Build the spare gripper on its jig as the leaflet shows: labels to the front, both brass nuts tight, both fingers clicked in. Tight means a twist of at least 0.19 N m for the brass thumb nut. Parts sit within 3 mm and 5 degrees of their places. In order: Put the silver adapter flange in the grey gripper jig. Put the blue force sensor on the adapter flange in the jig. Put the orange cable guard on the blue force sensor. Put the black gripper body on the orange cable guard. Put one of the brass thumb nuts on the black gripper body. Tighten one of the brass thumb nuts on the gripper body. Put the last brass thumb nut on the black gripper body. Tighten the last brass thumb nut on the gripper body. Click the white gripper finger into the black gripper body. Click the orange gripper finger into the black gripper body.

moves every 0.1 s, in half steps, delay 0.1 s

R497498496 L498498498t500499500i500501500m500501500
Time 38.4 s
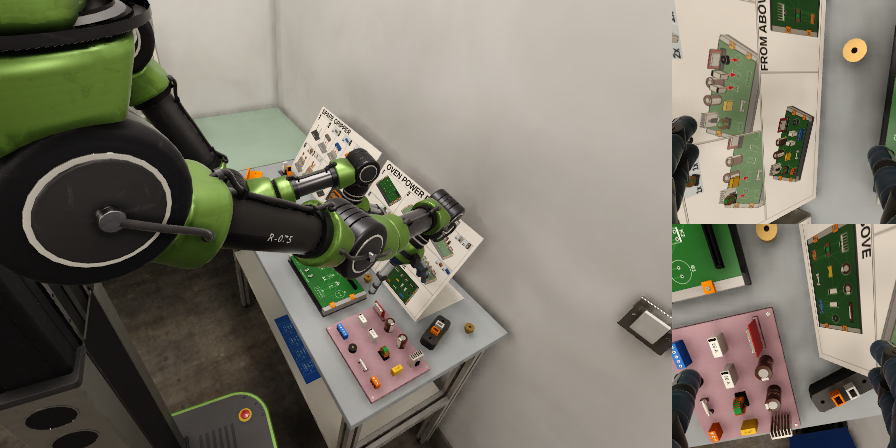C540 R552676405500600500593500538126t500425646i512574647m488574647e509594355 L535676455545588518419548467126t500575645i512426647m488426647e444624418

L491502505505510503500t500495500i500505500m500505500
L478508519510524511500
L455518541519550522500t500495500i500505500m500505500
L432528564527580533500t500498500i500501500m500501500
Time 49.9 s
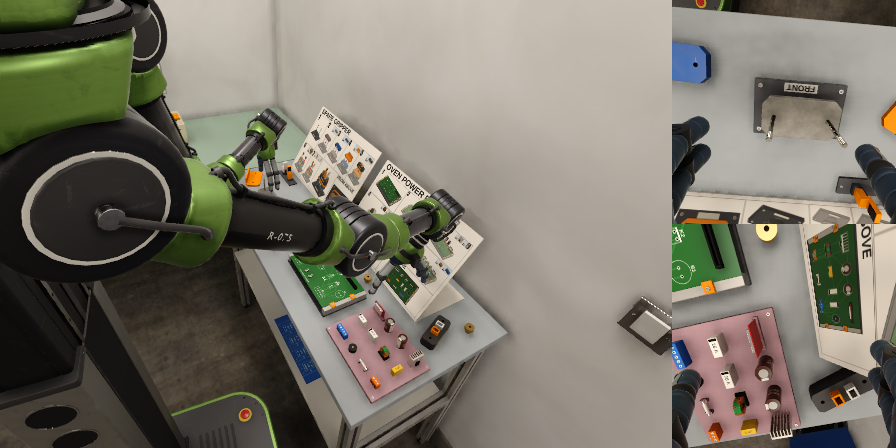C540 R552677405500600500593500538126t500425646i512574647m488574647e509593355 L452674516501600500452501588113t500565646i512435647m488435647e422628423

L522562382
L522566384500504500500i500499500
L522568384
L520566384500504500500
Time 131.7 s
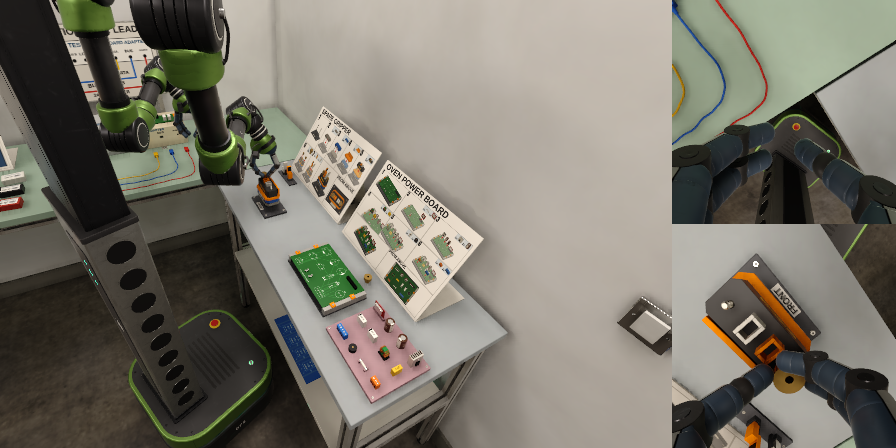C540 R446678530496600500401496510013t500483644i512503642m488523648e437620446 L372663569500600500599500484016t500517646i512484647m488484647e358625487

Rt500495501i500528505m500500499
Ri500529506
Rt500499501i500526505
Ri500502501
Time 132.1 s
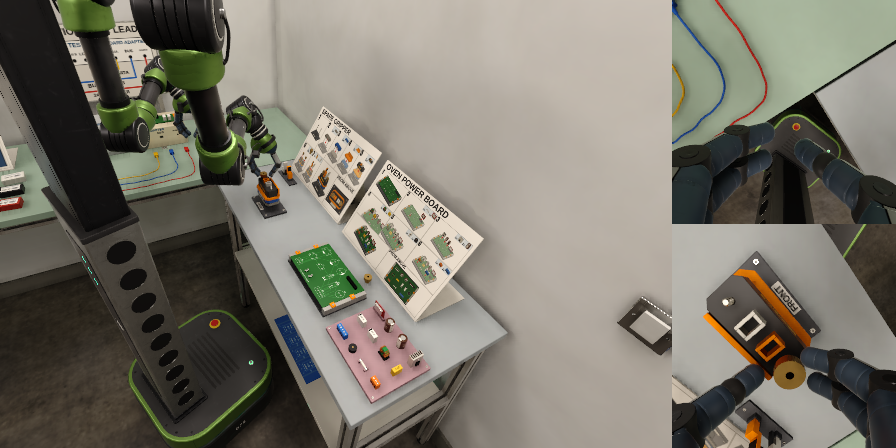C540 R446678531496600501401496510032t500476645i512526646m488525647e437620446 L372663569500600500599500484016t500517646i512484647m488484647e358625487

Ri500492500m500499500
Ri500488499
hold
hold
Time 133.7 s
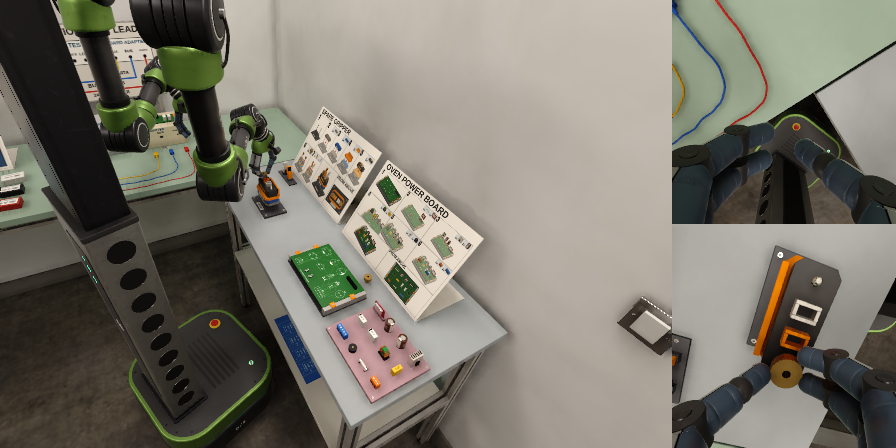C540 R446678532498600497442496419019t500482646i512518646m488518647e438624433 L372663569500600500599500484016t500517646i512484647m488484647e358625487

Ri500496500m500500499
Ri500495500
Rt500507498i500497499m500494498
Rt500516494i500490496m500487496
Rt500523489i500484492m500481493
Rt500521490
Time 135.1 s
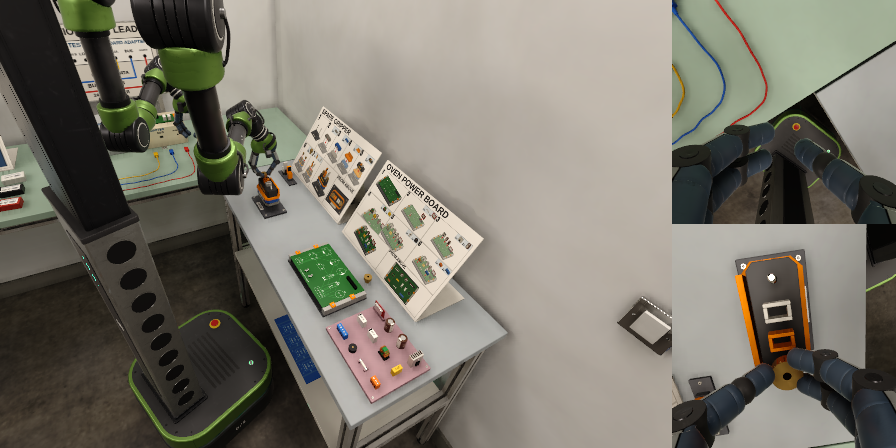C540 R446678531496600498408495462012t500484644i512510645m488517647e437623438 L372663569500600500599500484016t500517646i512484647m488484647e358625487

R498498500502590500500t500526486i500486493m500472487
R498496502500566498500i500489494
R499496504500538498500t500524487i500491495m500470485
Ri500495498m500468485
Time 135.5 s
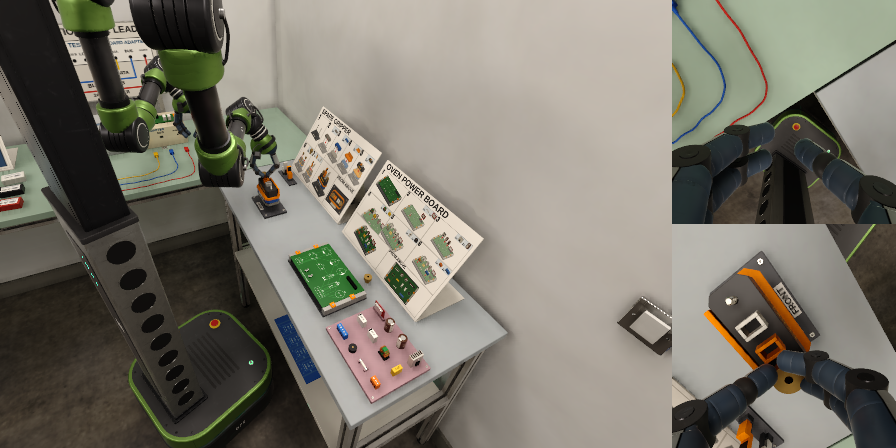C540 R446679530496600500400496505008t500486643i512503642m488519647e437621445 L372663568500600500599500484016t500517646i512484647m488484647e358625487

hold
Ri500497499m500467484
hold
Rt500513495i500499500m500482494
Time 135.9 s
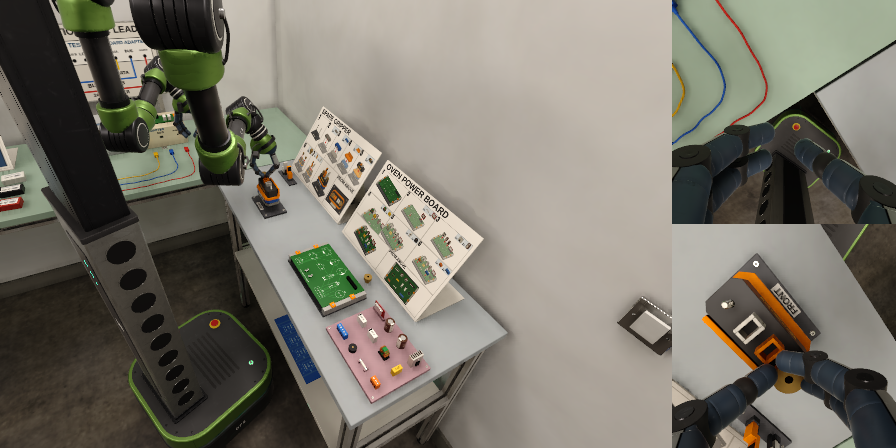C540 R446678530496600500400496509008t500486643i512503642m488519647e437620446 L372663569500600500599500484016t500517646i512484647m488484647e358625487

Rt500499500i500500499m500499500
Rt500498500i500502500m500501500
Rt500497500i500503500m500502500
Rt500497500i500505501m500503500
Rt500493500i500514502m500505499
Rt500493501i500520504m500504499
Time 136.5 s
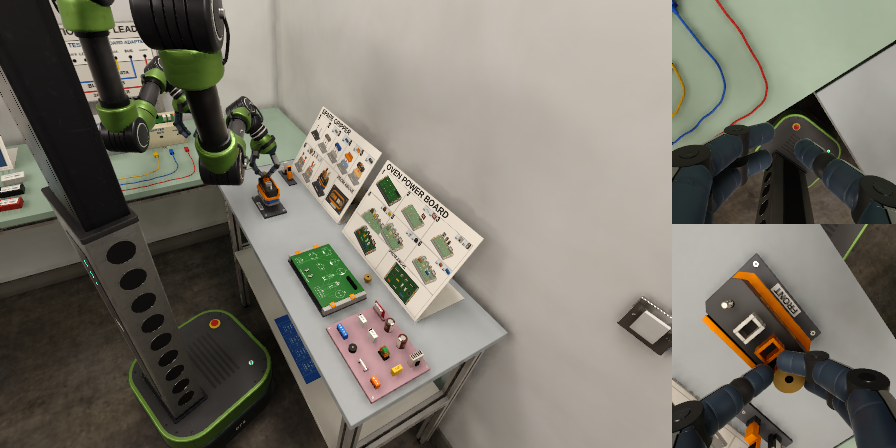C540 R446678530496600500401496510013t500483644i512504642m488522648e437620446 L372663569500600500599500484016t500517646i512484647m488484647e358625487

Ri500525505m500501499
Rt500497501i500526506
Ri500527507m500498500
Rt500499501i500522505
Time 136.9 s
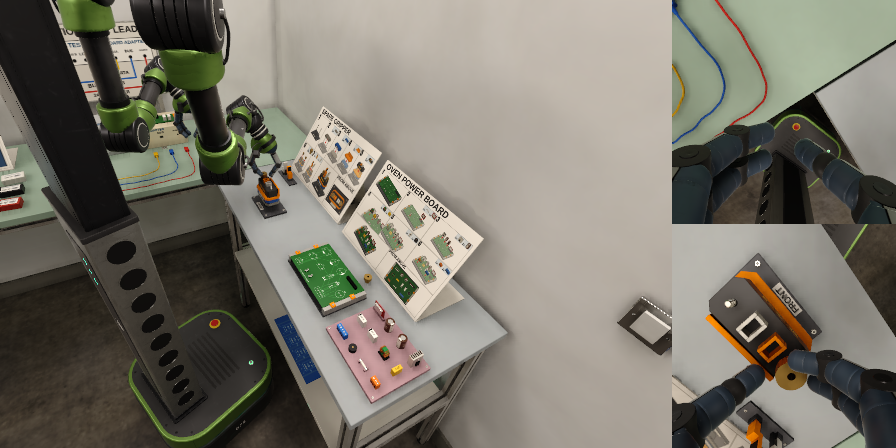C540 R447678531496600500401496510027t500476645i512516643m488525647e437620446 L372663568500600500599500484016t500517646i512484647m488484647e358625487

Ri500500501
Ri500491499
Ri500489499
hold
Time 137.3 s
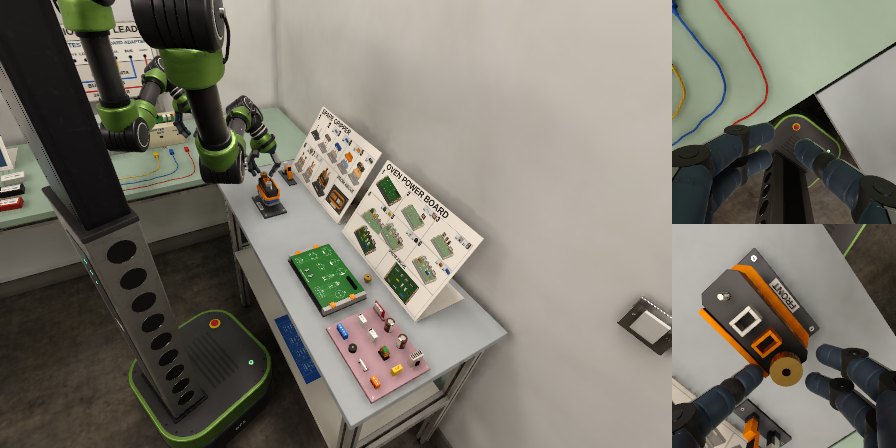C540 R446678532496600500401496510035t500475645i512531648m488524647e436620447 L372663569500600500599500484016t500517646i512484647m488484647e358625487

hold
R500486498
R501470496t500498500i500501500m500502500
R512446484500504500500
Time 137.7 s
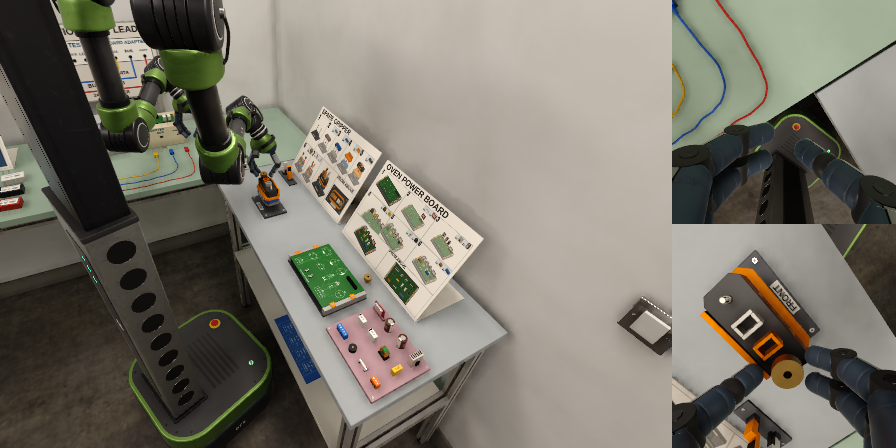C540 R446678531496600500401496510032t500475646i512524647m488524647e436620447 L372663569500600500599500484016t500517646i512484647m488484647e358625487

R527436466500508500500
R552454440500514500500
R575484417500520500500
R589510400500522500500
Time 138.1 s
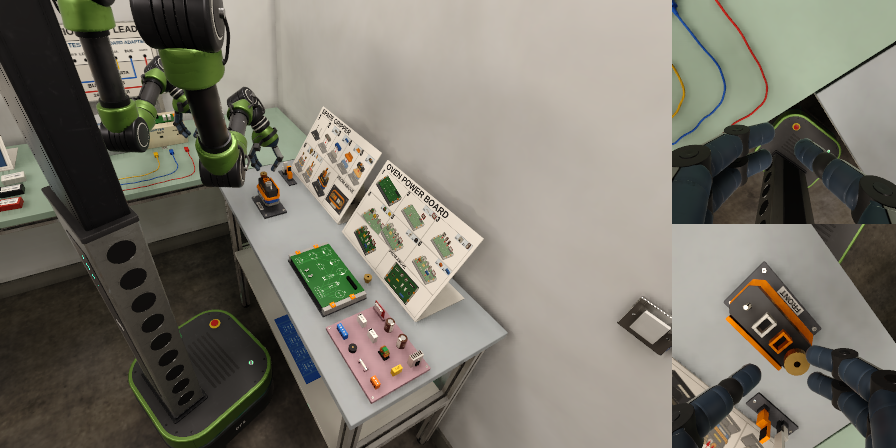C540 R450669528496600501401496513035t500473646i512525647m488525647e438621443 L372663569500600500599500484016t500517646i512484647m488484647e358625487

R594522394500524500500
R596526393500526500500
R594528394500526498500
R594528394500526498500
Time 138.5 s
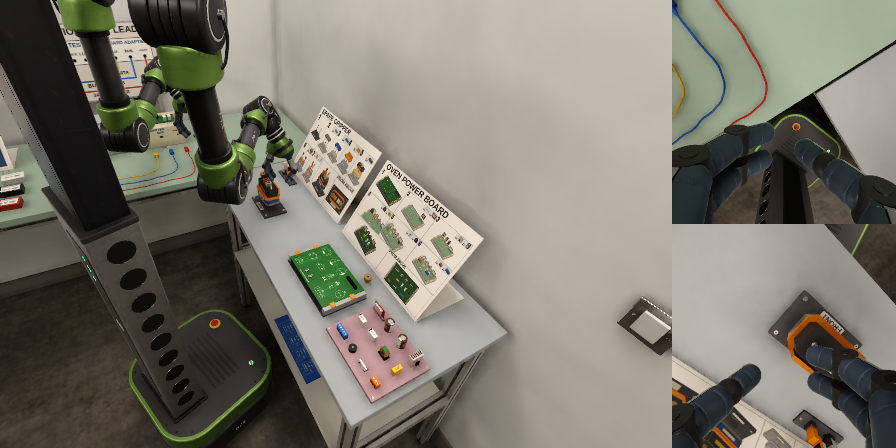C540 R465672512496600501404495526035t500473646i512526647m488525647e440624430 L372663569500600500599500484016t500517646i512484647m488484647e358625487

R594528394500526498500
R594528394500526498500
R594528394500526498500
R594528392500526498500
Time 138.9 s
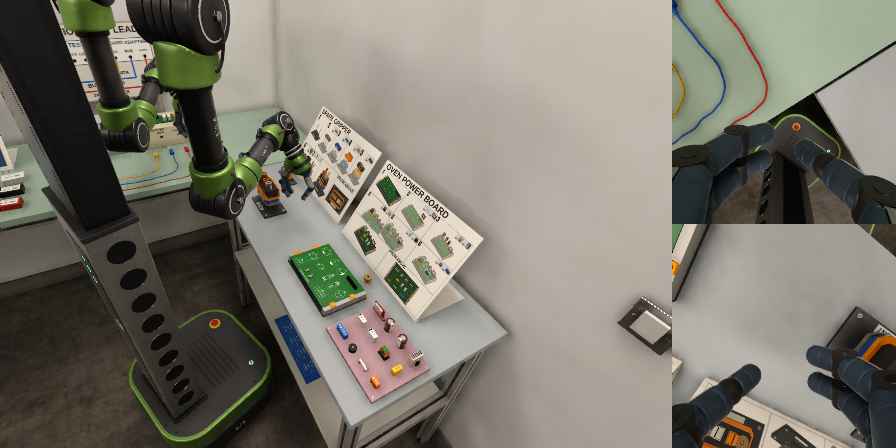C540 R481676495496600502409495540035t500473646i512526647m488525647e439625419 L372663569500600500599500484016t500517646i512484647m488484647e358625487

R596528393500526498500
R596526393500526498500
R594528394498526498500
R594528394498526498500
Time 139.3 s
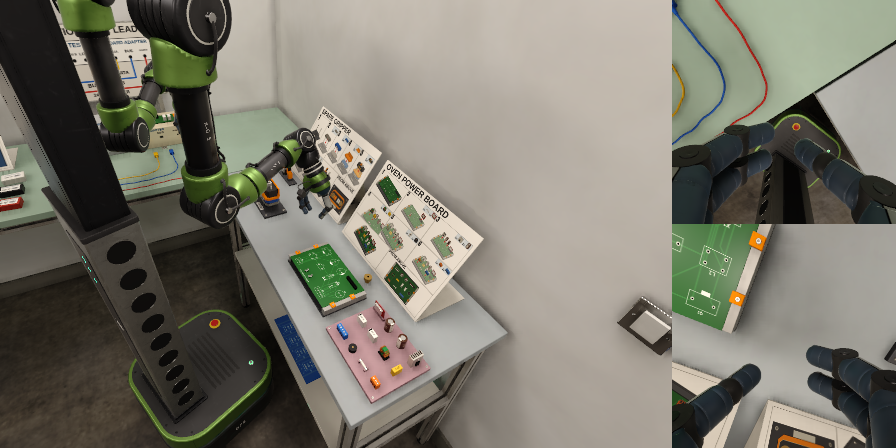C540 R496681478496600503415495553035t500473646i512526647m488525647e436625414 L372663569500600500599500484016t500517646i512484647m488484647e358625487

R594528394500524498500
R596528393500524498500
R596526393500526498500
R596528393498526498500
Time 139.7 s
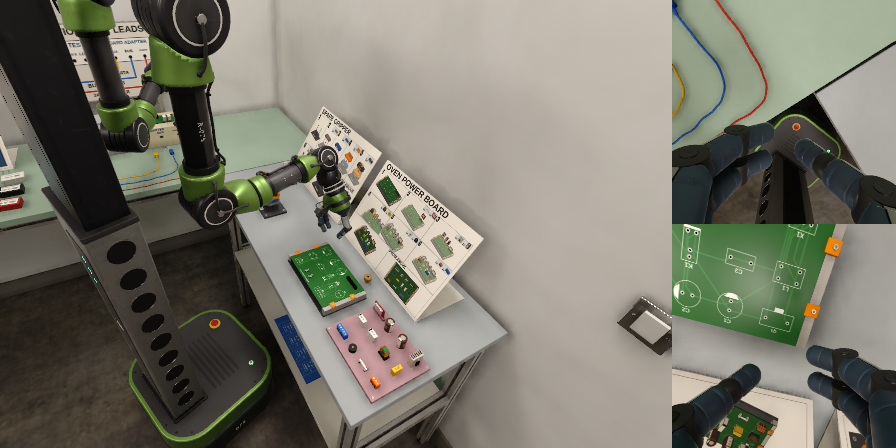C540 R512686461496600503424495564035t500473646i512526647m488525647e435625414 L372663569500600500599500484016t500517646i512484647m488484647e358625487

R596528393498526498500
R594528396498526498500
R591524400500524498500
R577520416500520498500
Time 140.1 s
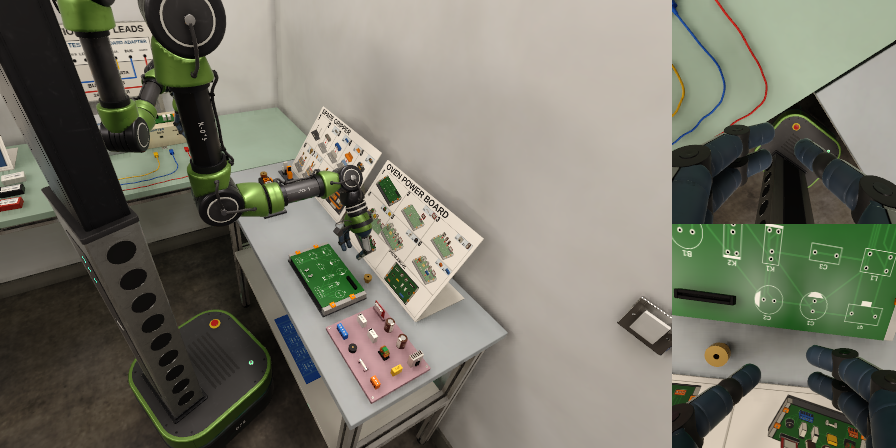C540 R526690447497600504433495574035t500473646i512526647m488525647e441625418 L372663569500600500599500484016t500517646i512484647m488484647e358625487

R558514437500514498500
R533508463
R516502482
R503500493498502500500
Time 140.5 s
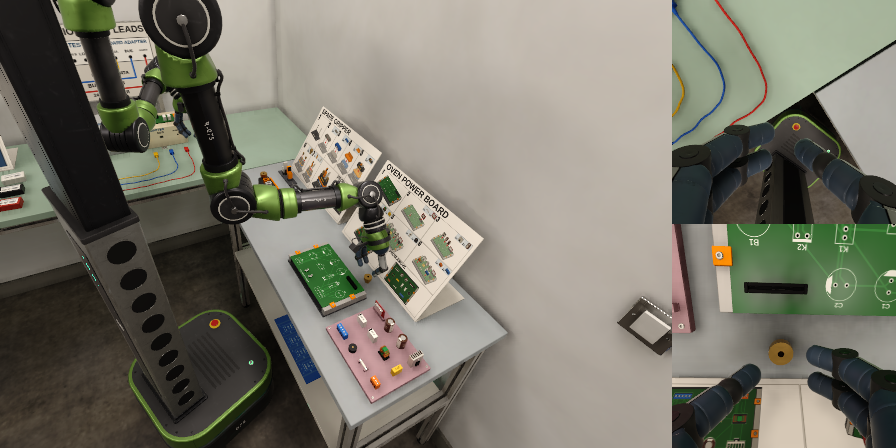C540 R538694433497600504441495581035t500473646i512526647m488525647e448625420 L372663569500600500599500484016t500517646i512484647m488484647e358625487

hold
hold
R500500498
R500502498
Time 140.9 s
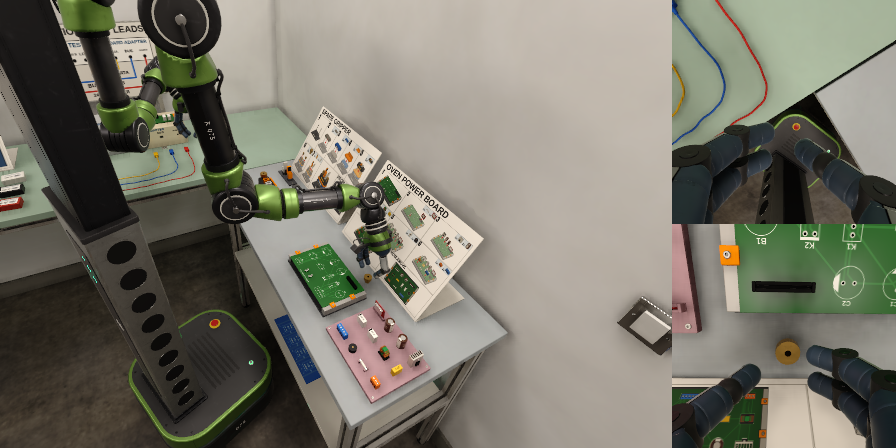C540 R539694433497600503442496581035t500473646i512526647m488525647e448625420 L372663569500600500599500484016t500517646i512484647m488484647e358625487

R500510500
R498520502
R499530504
R499536504
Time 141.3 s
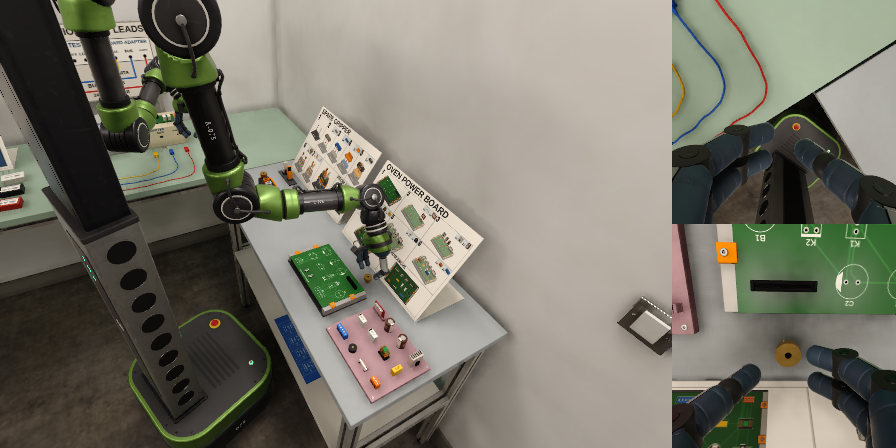C540 R539696433497600503442496581035t500473646i512526647m488525647e449624420 L372663569500600500599500484016t500517646i512484647m488484647e358625487

R498540502
R498536500
R498528500
R498518498
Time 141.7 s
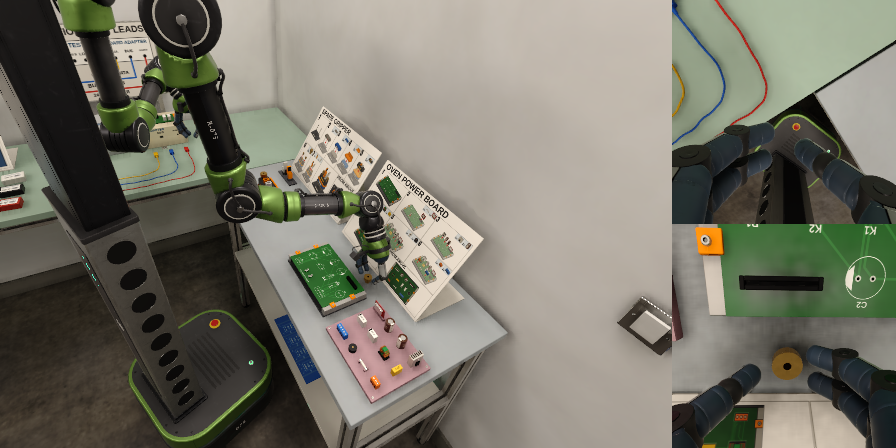C540 R539702433497600503442496581035t500473646i512526647m488525647e450624420 L372663569500600500599500484016t500517646i512484647m488484647e358625487

hold
hold
hold
Rt500509500i500491500m500491500
Rt500512500i500487500m500487500
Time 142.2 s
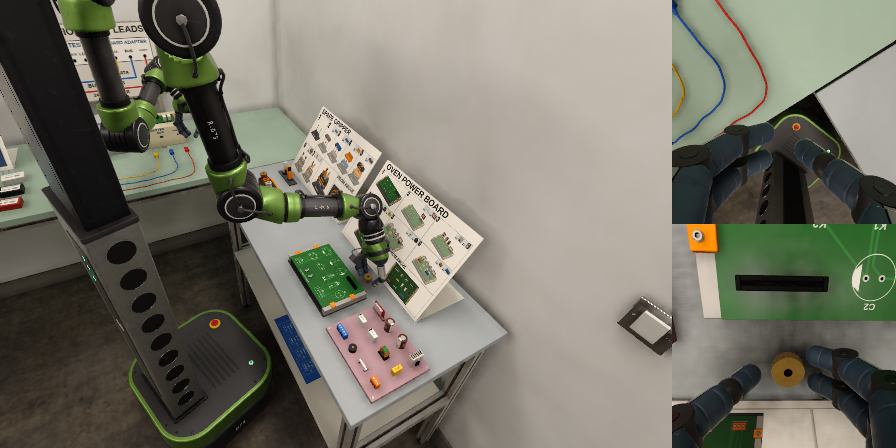C540 R539704433497600503442496581035t500473646i512525647m488525647e451624421 L372663569500600500599500484016t500517646i512484647m488484647e358625487

Rt500512500
Rt500504499i500496499m500496499
Rt500505498i500495498m500496498
Rt500508496i500493497m500494497
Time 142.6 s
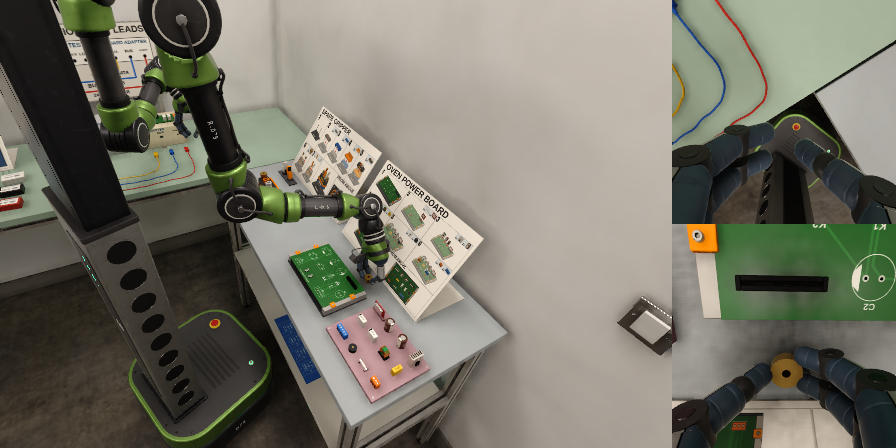C540 R539704433497600503442496581017t500482646i512517647m488516647e451624421 L372663569500600500599500484016t500517646i512484647m488484647e358625487

Ri500494497
Rt500509497i500493498m500493498
hold
Ri500493498
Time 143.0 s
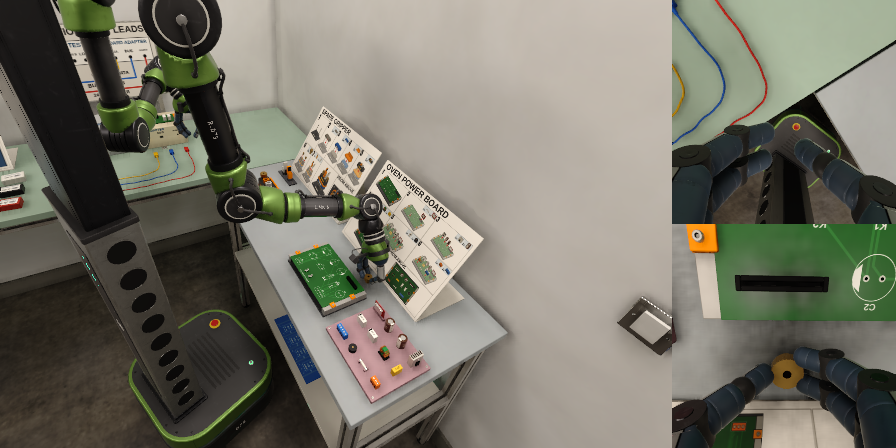C540 R539704433497600503442496581015t500484645i512516647m488516647e451624421 L372663569500600500599500484016t500517646i512484647m488484647e358625487

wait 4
R498498500
R498498502
hold
hold
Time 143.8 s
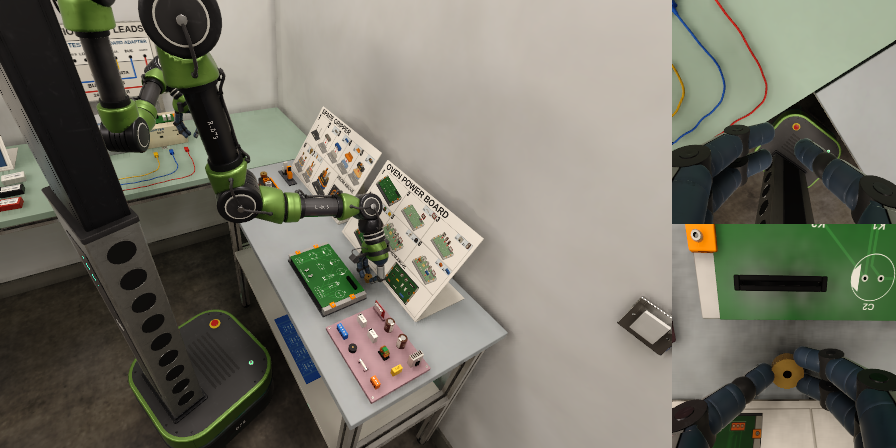C540 R539704434497600503442496581015t500484645i512516647m488516647e451624421 L372663569500600500599500484016t500517646i512484647m488484647e358625487

hold
R498488498
R496476501500498500500
R486456512500490498500
R468444529500478498500
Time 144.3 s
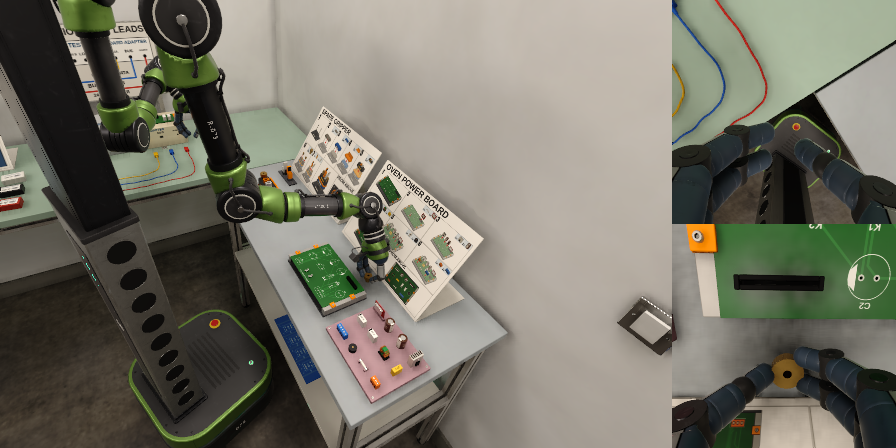C540 R539702434497600503442496581015t500484645i512516647m488516647e450624421 L372663569500600500599500484016t500517646i512484647m488484647e358625487

R443444555500460498500
R422454576500446498500
R408462590500434498500
R400466595500430500500
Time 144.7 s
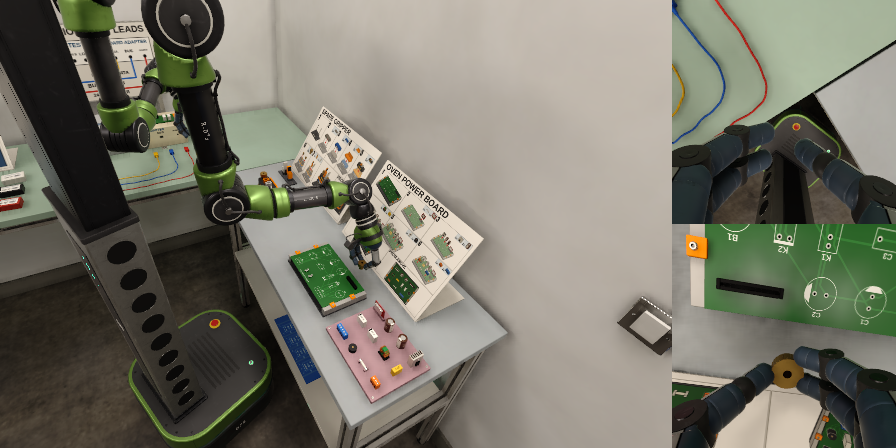C540 R531694441498600502428497569015t500484645i512516647m488516647e441625418 L372663569500600500599500484016t500517646i512484647m488484647e358625487

R399468597500428500500
R399470597500428500500
R401470597500428500500
R399468597500428500500
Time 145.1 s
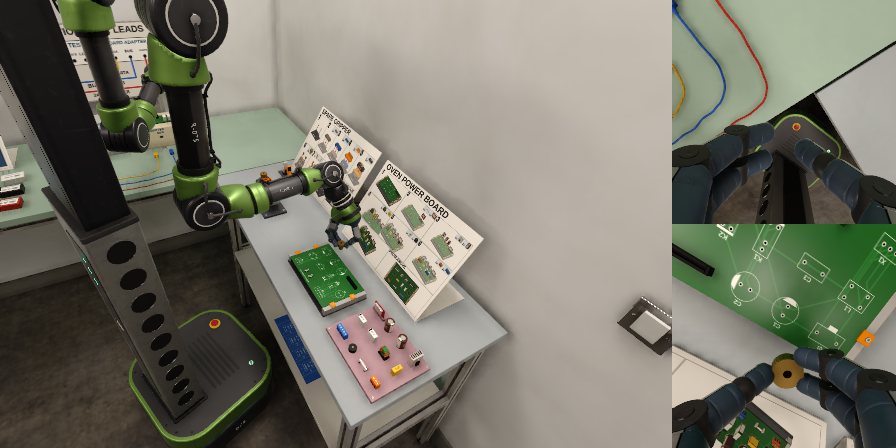C540 R515689457498600500407498536015t500484645i512516647m488516647e431625411 L372663569500600500599500484016t500517646i512484647m488484647e358625487

R399468597500428502500
R399468599500428502500
R399470599500428502500
R399468599500428502500
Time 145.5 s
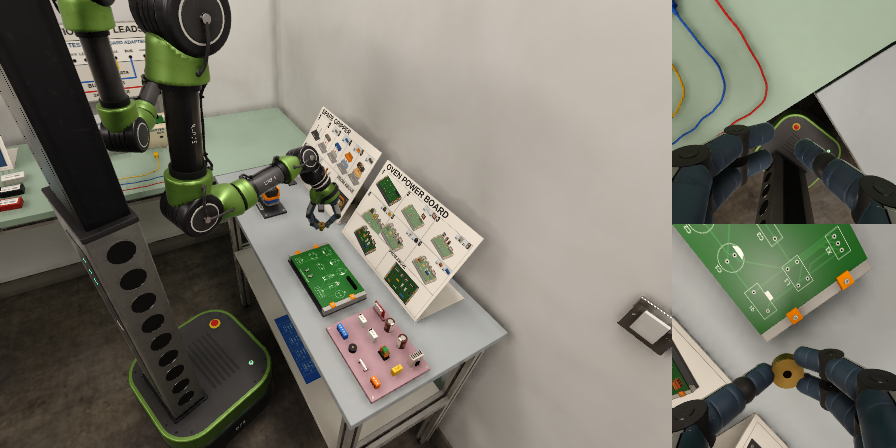C540 R499684472498600498400498497015t500484645i512516647m488516647e429624405 L372663569500600500599500484016t500517646i512484647m488484647e358625487

R399468599501426504500
R399468599501426504500
R399468599501428504500
R399468599501428504500
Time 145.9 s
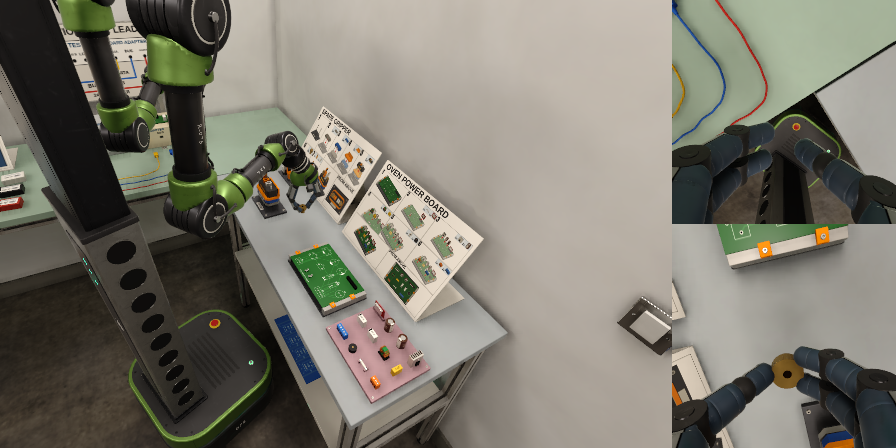C540 R483679488499600497410497457015t500484645i512516647m488516647e433624404 L372663569500600500599500484016t500517646i512484647m488484647e358625487

R399468599501428504500
R401468599501428504500
R406472592501432504500
R417478583499440504500
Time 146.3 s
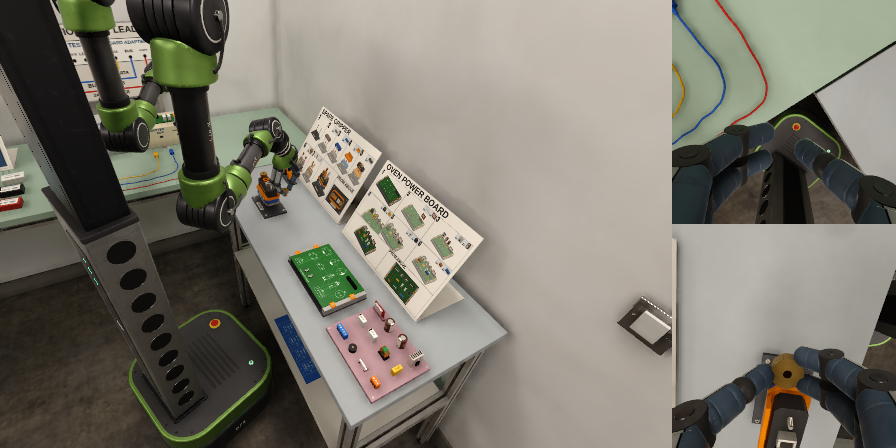C540 R467674504499600496434496425015t500484645i512516647m488516647e437625409 L372663569500600500599500484016t500517646i512484647m488484647e358625487

R438490561501456504500
R459498540501470504500
R478506519
R491510507
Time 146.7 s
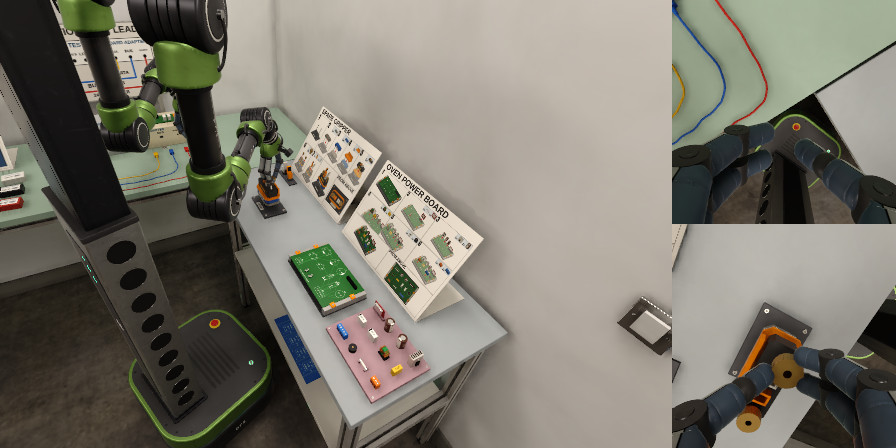C540 R455672516499600495457495410015t500484645i512516647m488516647e439625417 L372663569500600500599500484016t500517646i512484647m488484647e358625487

hold
hold
Rt500507498i500492497m500492497
hold
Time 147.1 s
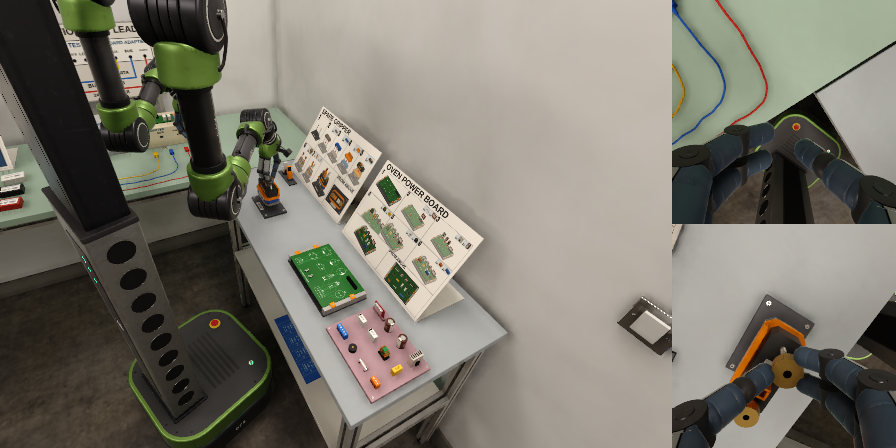C540 R454673517498600495460494409015t500484645i512516647m488516647e439625418 L372663569500600500599500484016t500517646i512484647m488484647e358625487

hold
R500502498502500498500
R502504498
R501508496503500495500
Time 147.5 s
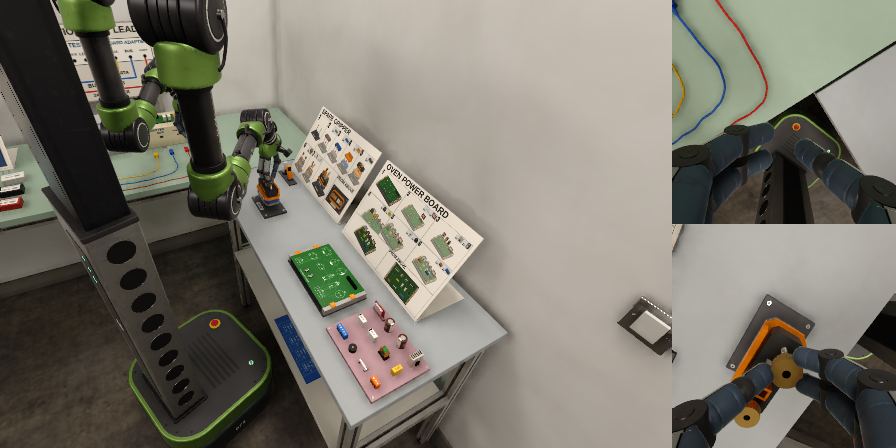C540 R454673517498600495460495409015t500484645i512515646m488515646e439625418 L372663569500600500599500484016t500517646i512484647m488484647e358625487

R501510496
R499510496
R500510498
R500508498
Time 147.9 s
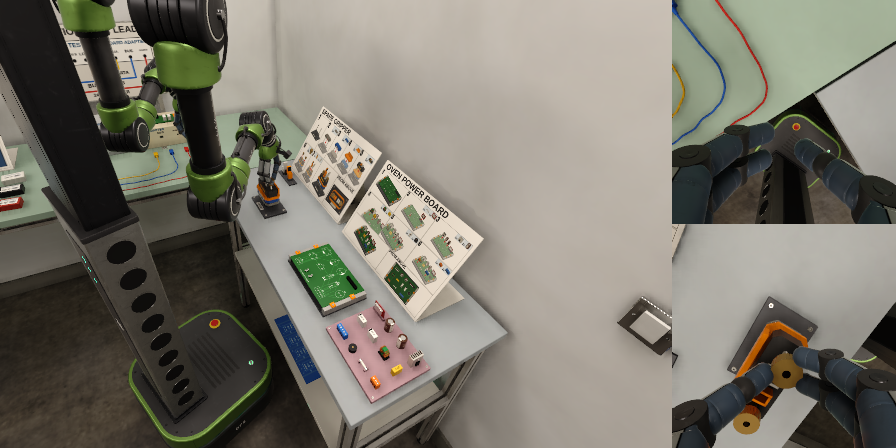C540 R455675517500600496460497409015t500484645i512515646m488515646e439625417 L372663569500600500599500484016t500517646i512484647m488484647e358625487

hold
hold
R500500498
hold
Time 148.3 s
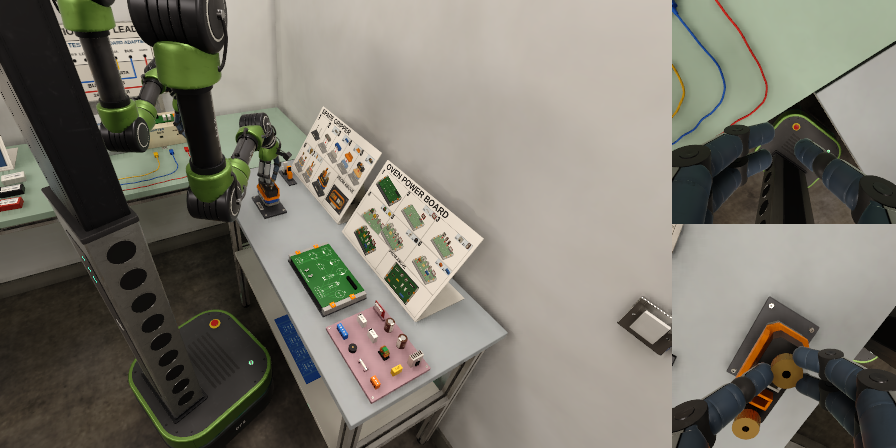C540 R455676517500600496460497409015t500484645i512515646m488515646e438625417 L372663569500600500599500484016t500517646i512484647m488484647e358625487

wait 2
R500502498
R500506498
R500508498
R499508496502504500500
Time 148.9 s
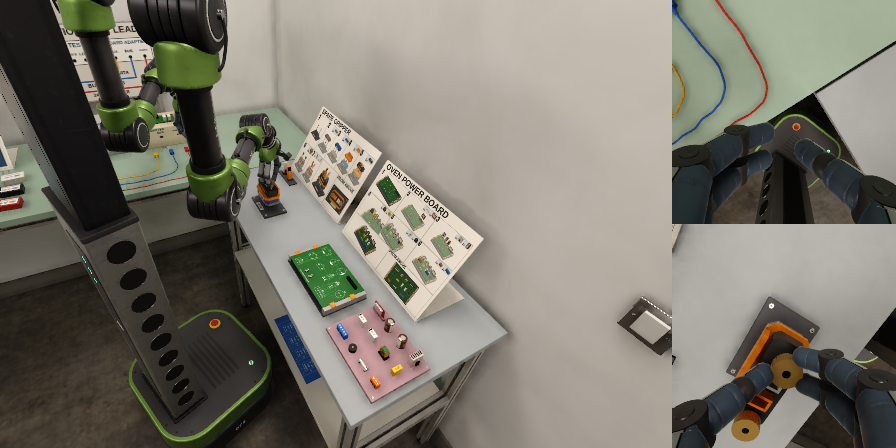C540 R455677517500600496460497409015t500484645i512515646m488515646e439625417 L372663569500600500599500484016t500517646i512484647m488484647e358625487

R499504496500532502500
R501500496501564504500
R501496496501590504500
R501496496500602502500
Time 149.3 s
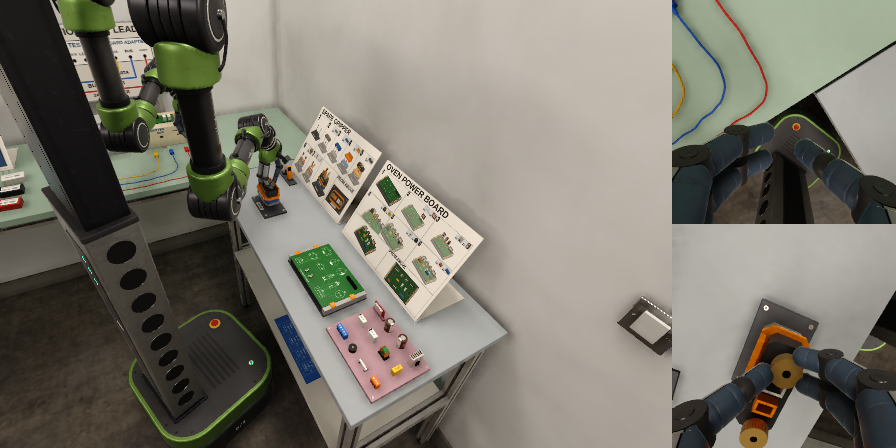C540 R455678516498600496442496419015t500484645i512515646m488515646e439625417 L372663569500600500599500484016t500517646i512484647m488484647e358625487

R499496496500606500500
R499496496500606500500
R499498496500606500500t500508497i500494498m500494498
R499498496500600500500t500506498i500496499m500495499
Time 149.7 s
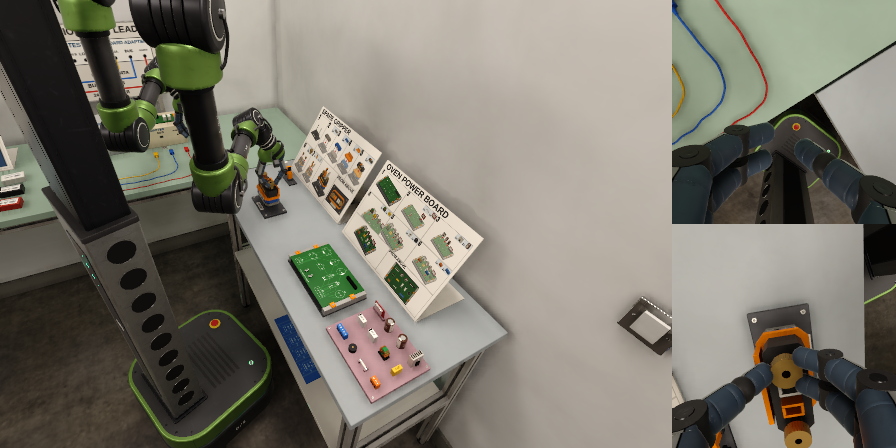C540 R455678516496600499407495464015t500483645i512515646m488515646e439625423 L372663569500600500599500484016t500517646i512484647m488484647e358625487

R500496498500572498500t500502499i500499499m500498499
R500498498500540498500t500499500i500501500m500501500
Rt500498500i500502500m500502500
R500498498t500497500i500503500m500503500
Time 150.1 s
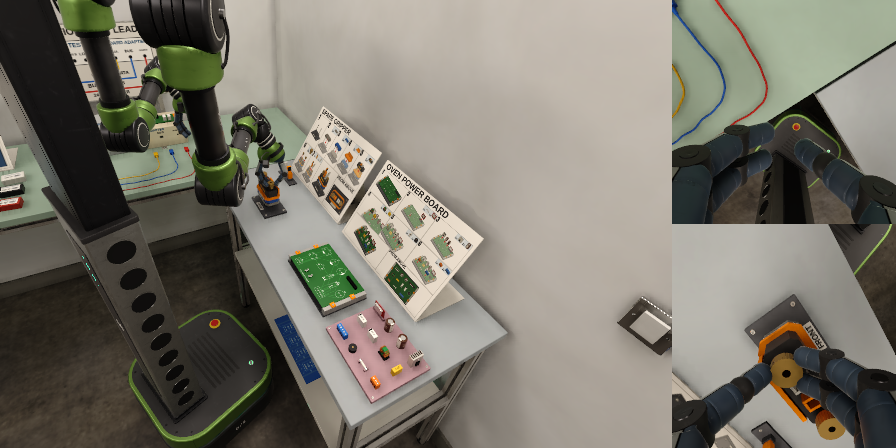C540 R455678516496600500400496502017t500482646i512516647m488516647e439624429 L372663569500600500599500484016t500517646i512484647m488484647e358625487

Rt500496500i500504500m500504500
Rt500492500i500509500m500508500
hold
Ri500505500
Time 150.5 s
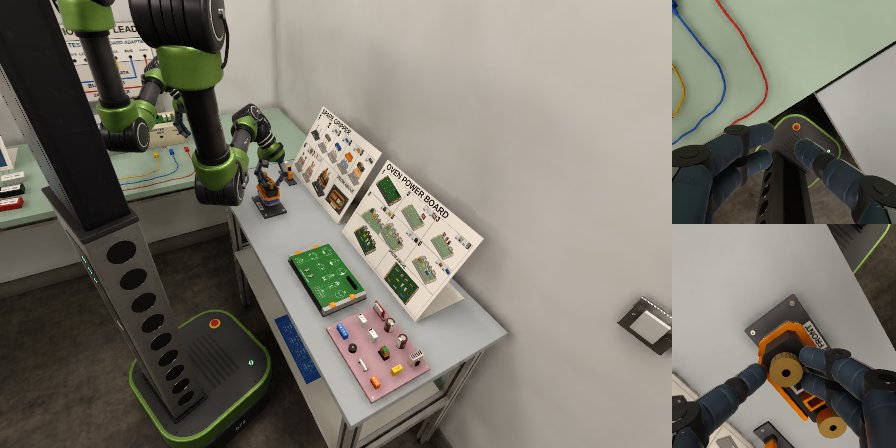C540 R455678516496600500400496502029t500476646i512522647m488522647e439624430 L372663569500600500599500484016t500517646i512484647m488484647e358625487

hold
R500498500
R496492515500500502500
R490488530
R482490519500498502500
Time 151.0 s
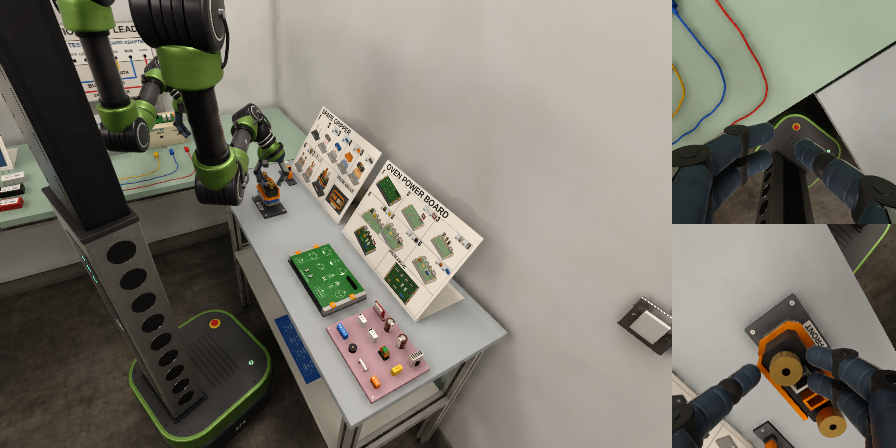C540 R455677517496600500400496502035t500473646i512525647m488525647e439624431 L372663569500600500599500484016t500517646i512484647m488484647e358625487

R477496495500494502500
R468500462500492500500
R464498443500492500500
R457498439500492500500
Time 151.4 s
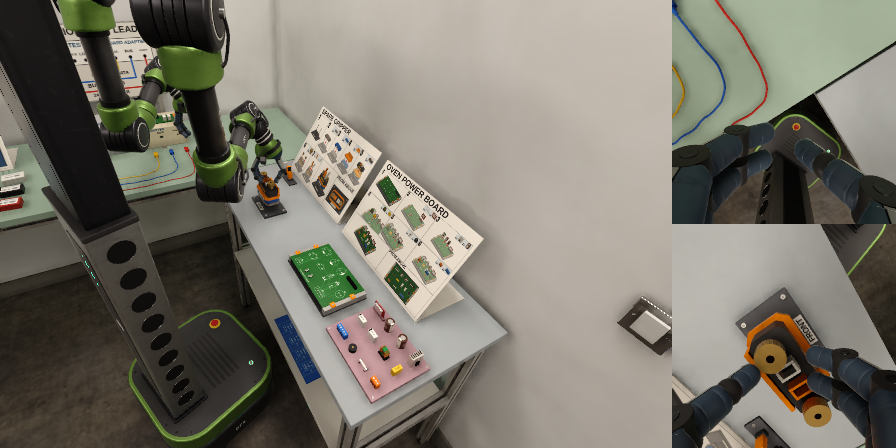C540 R452676518495600500400495500037t500472646i512525647m488525647e438624431 L372663569500600500599500484016t500517646i512484647m488484647e358625487

R452500450500492502500t500508499
R460498486500490502500t500511499
R477498520500490502500t500510499
R501498546498490500500t500502500
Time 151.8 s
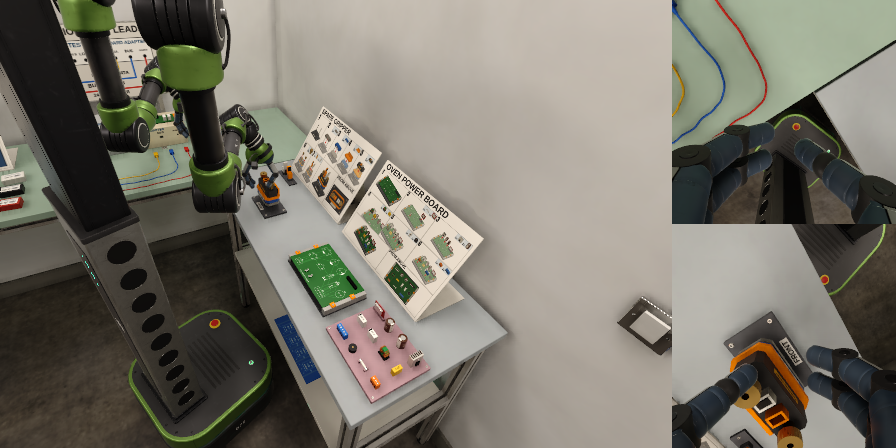C540 R446676510495600500400495496038t500470646i512525647m488525647e438625424 L372663568500600500599500484016t500517646i512484647m488484647e358625487

R521498560500490500500t500499500
R534500554500490500500
R542502538500490500500t500494501
R537504505500492500500t500492502
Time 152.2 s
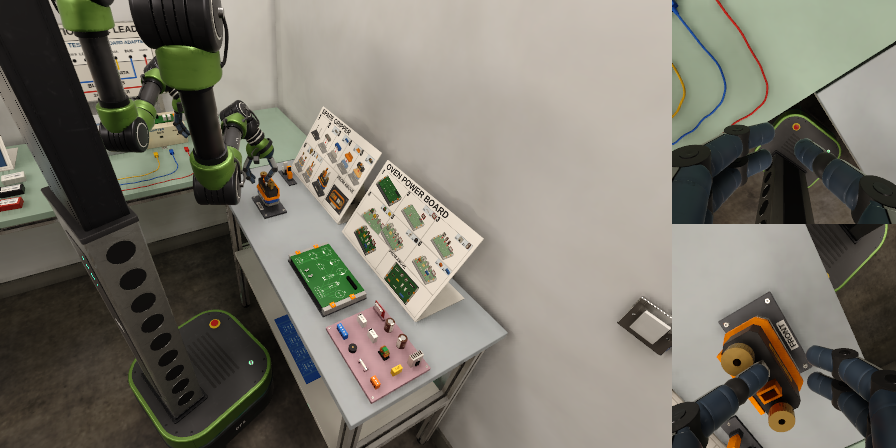C540 R445676517495600499401495491029t500479644i512525647m488525647e437624431 L372663569500600500599500484016t500517646i512484647m488484647e358625487

R524502472500492500500t500497501
R502500445502492500500t500499500
R484500430502490500500
R470500432500490500500t500502499
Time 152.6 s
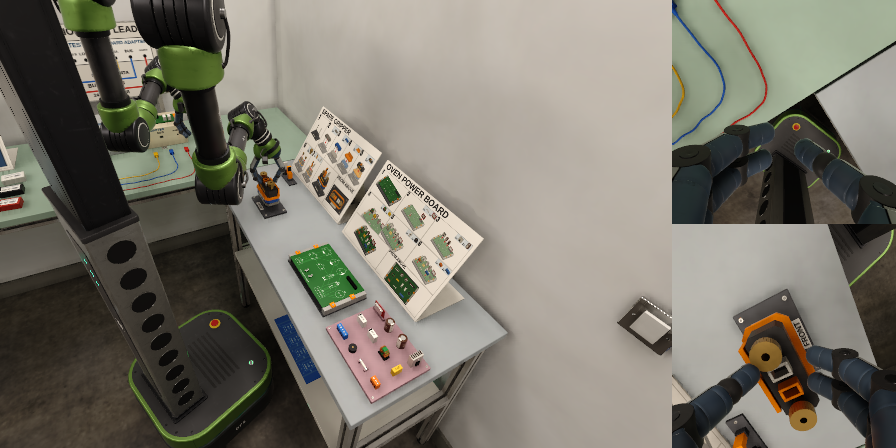C540 R451676518495600499401495485037t500472646i512525647m488525647e438624429 L372663569500600500599500484016t500517646i512484647m488484647e358625487

R462500445498490500500t500507499
R463500479498490502500t500511499
R474498516500490502500t500509499
R494498545500492500500t500502500
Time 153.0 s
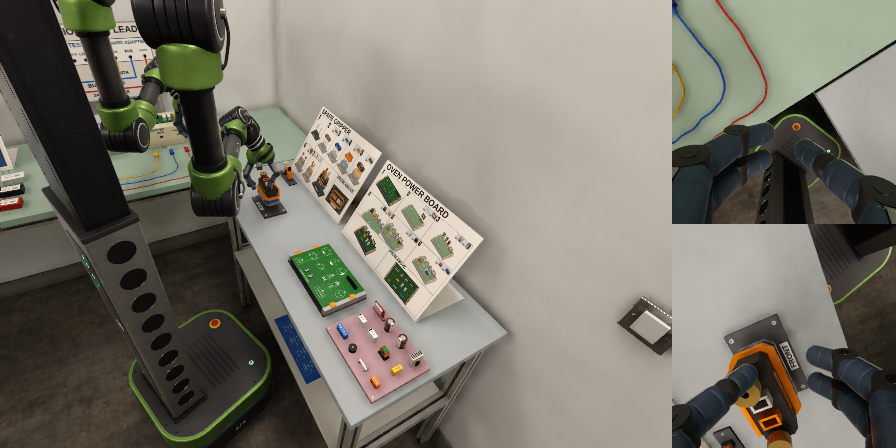C540 R446676509495600499402495479036t500472646i512525647m488525647e438625420 L372663568500600500599500484016t500517646i512484647m488484647e358625487

R511498561500492500500t500499500
R525500559500492500500
R534502544500490500500t500493501
R534506511500490500500t500491502
